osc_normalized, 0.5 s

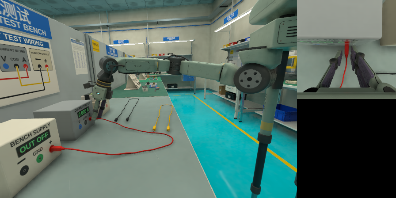R 882 114 57, 35 9 -93, 27 -96 1, 24. Base. Camera 441 621 265, 32 -92 -22, -95 -31 -5

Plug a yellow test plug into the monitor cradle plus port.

[-0.065, -0.015, 0.095, 0.000, -0.002, 0.011, 0.60, 0.000, 0.000, 0.000]
